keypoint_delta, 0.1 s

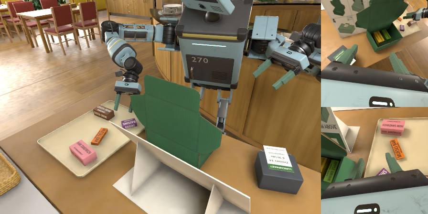R -182 509 777, -20 66 -72, -96 1 28, 61. L 359 330 667, -74 64 -22, -29 0 96, 91. Base. Camera 1419, -2 54 84, 100 3 0

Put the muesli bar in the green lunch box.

R449513499508497497499496495 L500499500500500499500500499 B500500500
